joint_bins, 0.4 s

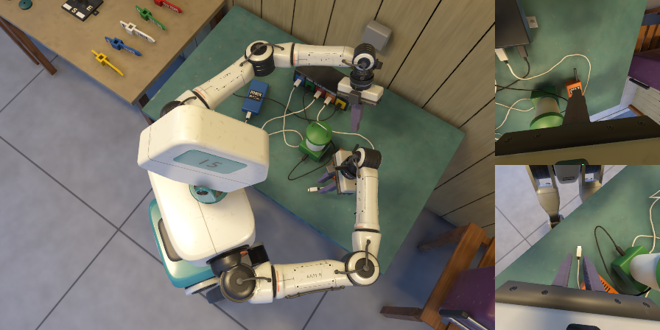R joints 84 18 -85 81 -76 95 -98, 420 -35 836, -33 10 -94, 31 95 0, 26. L joints 91 22 -80 54 -71 90 67, 583 90 925, -9 -43 -90, 57 -77 31, 0. Torso joints 277. Base. Camera 80 -297 2095, 10 32 -94, 93 -37 -3

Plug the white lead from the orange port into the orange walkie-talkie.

118 123 122 129 120 121 120 53 128 128 128 128 128 128 128 0 128 128 128 128
